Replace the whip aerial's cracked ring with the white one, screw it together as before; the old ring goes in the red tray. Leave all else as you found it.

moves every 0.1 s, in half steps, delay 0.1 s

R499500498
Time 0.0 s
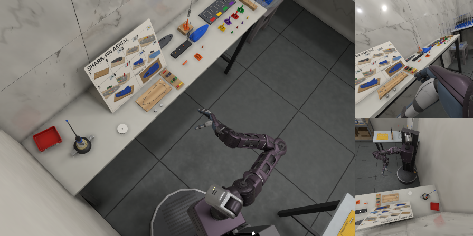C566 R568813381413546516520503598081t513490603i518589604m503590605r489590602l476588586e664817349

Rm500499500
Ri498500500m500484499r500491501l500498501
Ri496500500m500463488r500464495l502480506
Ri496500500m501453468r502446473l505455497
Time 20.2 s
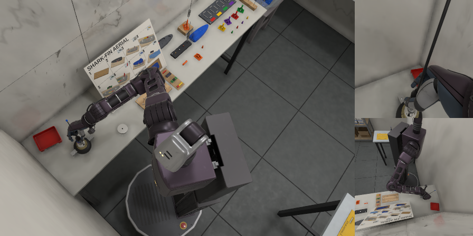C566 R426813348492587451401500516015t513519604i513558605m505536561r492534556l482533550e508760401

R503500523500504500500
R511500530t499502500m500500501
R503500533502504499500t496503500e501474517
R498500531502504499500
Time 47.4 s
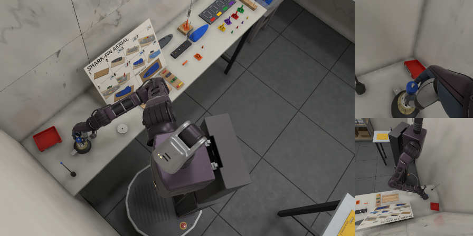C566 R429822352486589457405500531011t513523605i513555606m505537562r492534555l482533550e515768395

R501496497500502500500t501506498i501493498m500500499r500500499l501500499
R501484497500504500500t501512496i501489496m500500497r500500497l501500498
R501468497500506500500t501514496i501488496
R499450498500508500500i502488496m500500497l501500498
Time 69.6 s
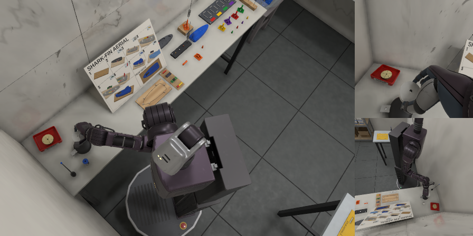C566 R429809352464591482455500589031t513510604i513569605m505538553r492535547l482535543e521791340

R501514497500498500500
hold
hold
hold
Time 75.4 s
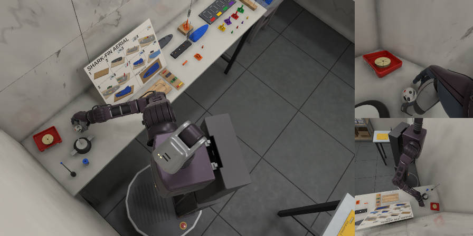C566 R421838373472590466423500564030t513510604i513568606m505537563r492534556l482533550e515778383

Rt500504500i500495500
Rt500504500i500495500
R501500497i500494500
Rt500501500i500499500
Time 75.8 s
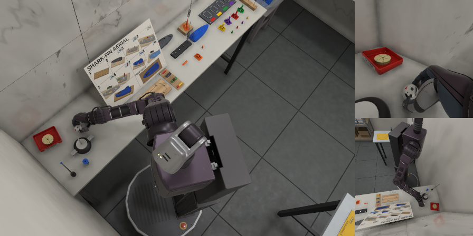C566 R421840373472590466423500564023t513515605i513563606m505537563r492534556l482533550e515779382

Rt500504499i501494499m500500499r500500499
Rt500509499i501489498m500500497r500500498l500500498
Rt501513498i502486497r500500497l501500498
R500492500i501487497m500500497
R500476500t501515497i501486497m500500497r500500498l501500498
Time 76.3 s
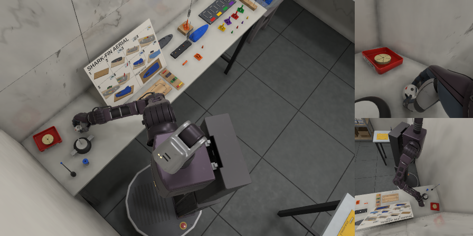C566 R421840373472590466423500564021t513516604i513561605m505537560r492534553l483533548e515778382

R499450498r500500498
R500422496500502500500m500500497r500500498l500500498
R505404487500504500500
R510398472m500500498r500500498l500500498e513480525
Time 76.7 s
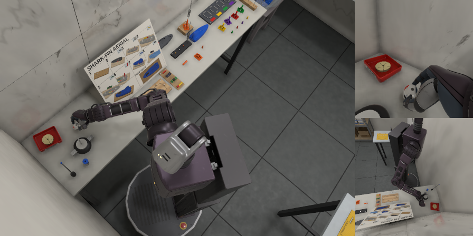C566 R421826373472590467424500565020t513516604i512561605m505537556r492533551l482533546e517775387

R518404451500502500500m500500498r500500498e509490511
R525418431500502500500e508504492
R529440419500504500500m500501498r500501498l500501498e506520474
R530466416498504501500e503528462
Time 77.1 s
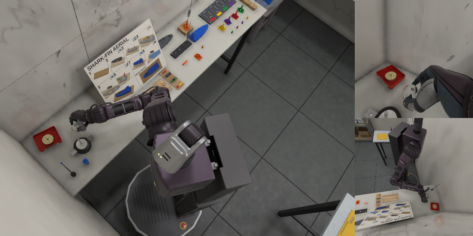C566 R426809361471590468426500567021t513516604i512561605m505537554r492533549l482533544e519776386

R523494432e506526463
R514520462500502500500e508518473
R505526485t500514497r499501499l500501499
R500516496
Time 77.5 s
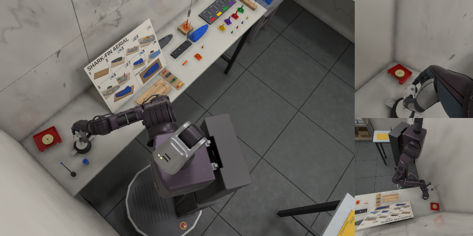C566 R429811352470590468427500568021t513516604i512561605m505538553r492534548l482534543e520780380

R499504498
hold
hold
R499504498
R499510498
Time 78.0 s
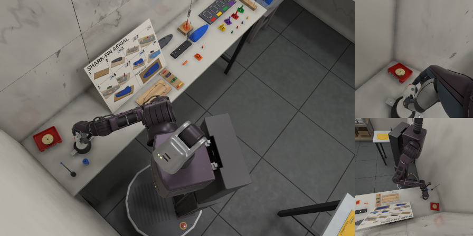C566 R429812352470590468427500568021t512516604i512561605m505538553r491535547l482535542e520780380

R499512498
R499514498
R499520498
R499530498
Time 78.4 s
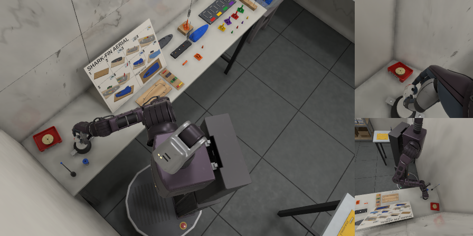C566 R429815352470590468427500568021t512516604i512561605m505538553r491535547l482535542e521781379

R502546499
R502560499
R502564499
R499558498
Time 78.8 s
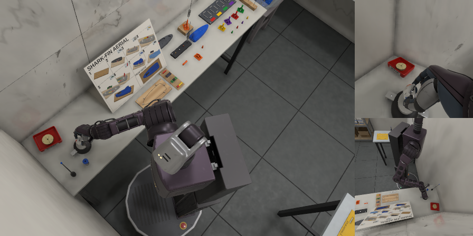C566 R429826352470590468427500568021t513516604i512561605m505538553r491535547l482535542e523782375

R499542498
R500526500t501511498i502489498r500501500
R502512499t500504500i500496500
Rt500499500i500501500r500499500e498496505
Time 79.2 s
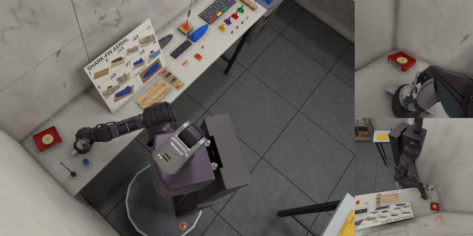C566 R429832352470590468427500568022t513516604i513562606m505538553r491536547l482535542e523784373

R499500498t500497500i500503500r500499500
Rt500495500i500505500
R499500498t500492500i500509500m500499504r500500503l501498502
Rt500494500i500507500m500500505r500499503l500498504
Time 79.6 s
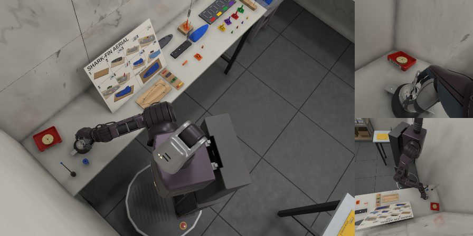C566 R429832352470590468427500568029t513510605i512567606m505538554r491534548l482534543e522783373

Rt500497500i500503500m500500505r500499506l500499503
Rm500500505l500500505
Rm500499504
Rm500499503r500500502
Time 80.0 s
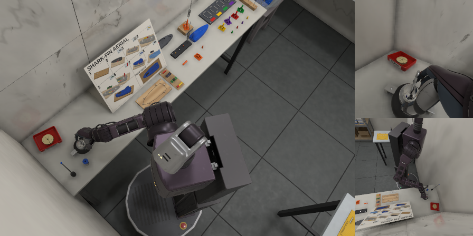C566 R429832352470590468427500568034t513507605i512570606m505537561r492533553l482533548e522783374

hold
Rm500500501r500500501l500500501
Rr500500501
R505494502t500505500i500496500
R512482508
R531470507t500505500i500496500
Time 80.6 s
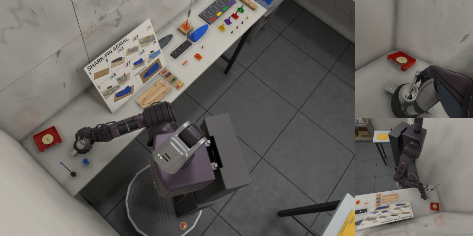C566 R430831352470590468427500568029t513511605i512568606m505537562r492533555l482533550e524782375

R553460493t500501500
R566458466498500501500t500506499i501493499m500500499r500501499l501500499
R564468436t500502500i500497500m499500500r500501500l501500500
R541484416t500507499i500492499m500500499r500500499l500500499e531518450
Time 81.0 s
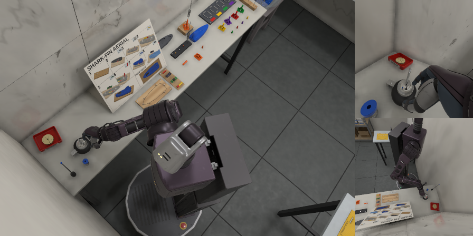C566 R442823347470590467427500568022t513515604i513562605m505537562r492534555l482533550e534781373

R500500411t500499500i500502500m500500501r500500501l500500501e492530438
R471510425498500501500i500503500e468530444
R466512449m500500501
R477508471
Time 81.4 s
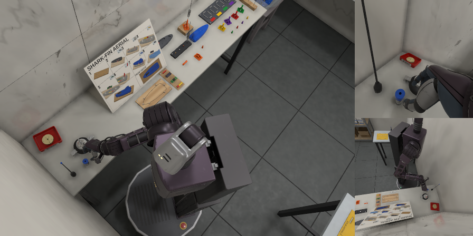C566 R439824332469589467427500568023t513515604i513564605m505536563r492534556l482533550e531786362

hold
R498500496
hold
hold
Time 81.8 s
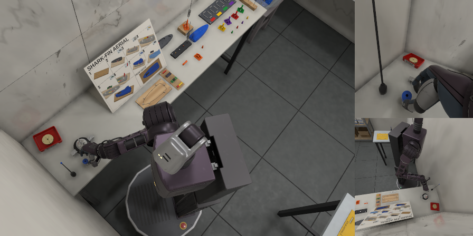C566 R438824331469589467427500568023t513514604i513564605m505536563r492534556l482533550e529787361

R499500498
hold
R498508496
R495520493
R494534492
R495544493
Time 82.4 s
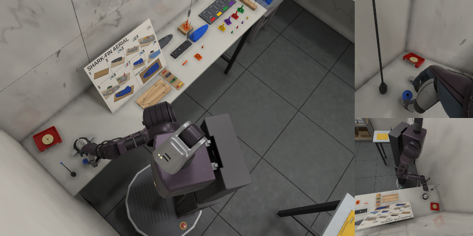C566 R437827330469589466427501568023t513514604i513564605m505536563r492534556l482533550e529788359

R496544495t500505500i500495500
R498534496
R499520498t500505500i500495500
Rt500504500i500495500
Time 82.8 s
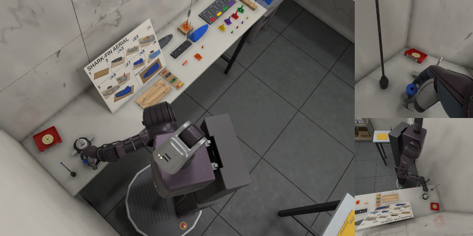C566 R437835330469589466427500568018t513518604i513560605m505536563r492534556l482533550e529788357

Ri500495500
Rt500503500i500495500
Rt500503500i500495500
Rt500503500i500495500
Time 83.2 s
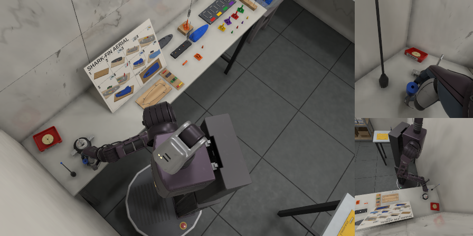C566 R437835330469589467427500568012t513522604i513555606m505536563r492534556l482533550e529788357

Rt500499500i500499500
Rt500505499i500495498m500500499r500500499l500500499
R499498498t501510497i502490496m500500497r500500497l500500498
R499484498t501514496i502487495
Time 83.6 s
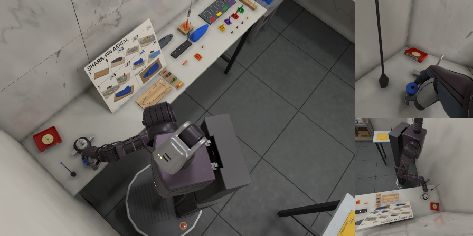C566 R437835330469589467427500568010t513522604i513553605m505537561r492534555l482533550e529788357

R499464498i502488496m500500497l501500498e499498513
R500438500m500500497r500500498l501500498e497496519
R499414503r500500498e493496520
R494400516m500500497r500500498l500500498e485494526
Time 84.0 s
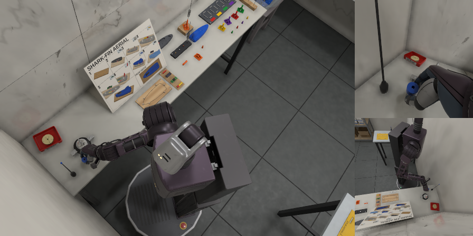C566 R437824330469589467427500568009t513523604i513552605m505537558r492534552l483533547e528788360

R488400533e474492537
R478412557m500500497r500500498l500500498e468486553
R472428573e467480561
R471452580e474474563
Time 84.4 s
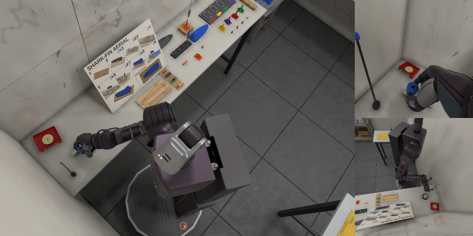C566 R433806341469589466427501568009t513523604i513552605m505537555r492534550l482533545e522785370

R473478574m500501498r500501498l500501498e485474556
R482506549
R493524520
R499522503
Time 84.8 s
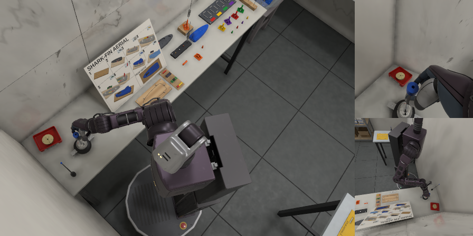C566 R429805352470589466427501568009t513523604i513552605m505538553r492535548l482534543e521782377

hold
Rr500501499l500501499
hold
hold
R499504498
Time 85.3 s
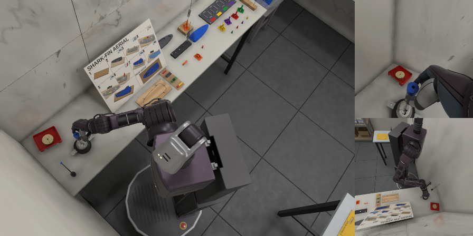C566 R429806352469589466427500568009t513523604i513552605m505538553r492535547l482535542e521782377

R497510499
R497512499
R498512496
R501520497
